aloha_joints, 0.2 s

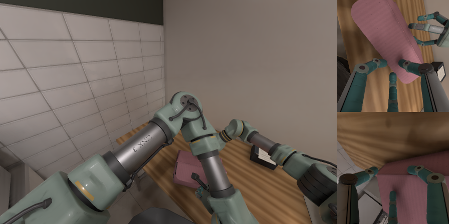R joints 77 17 -84 62 -91 79 -25, 578 26 904, -13 61 -78, -79 -54 -29, 76, tips 0 -46 147, 41 21 147, -40 23 147. L joints 103 -14 -118 127 -158 120 109, 383 -32 932, 66 16 -74, 74 4 67, 30, tips 0 23 146, 20 -12 146, -20 -11 147. Torso joints 373. Base. Camera 109 33 1431, 79 32 -52, 38 -93 0
[1.793, -0.243, -2.066, 2.215, -2.750, 2.087, 1.910, 0.21, 0.000, 0.023, 0.146, 0.020, -0.012, 0.146, -0.020, -0.011, 0.147, 1.337, 0.291, -1.462, 1.090, -1.583, 1.381, -0.441, 0.53, 0.000, -0.046, 0.147, 0.041, 0.021, 0.147, -0.040, 0.023, 0.147, 0.373, 0.000, 0.000, 0.000]

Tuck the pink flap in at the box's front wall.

[1.783, -0.230, -2.098, 2.187, -2.776, 2.061, 1.900, 0.21, 0.000, 0.023, 0.146, 0.020, -0.008, 0.146, -0.021, -0.010, 0.147, 1.335, 0.293, -1.462, 1.093, -1.582, 1.380, -0.431, 0.53, 0.000, -0.045, 0.147, 0.038, 0.026, 0.147, -0.040, 0.023, 0.147, 0.373, 0.000, 0.000, 0.000]
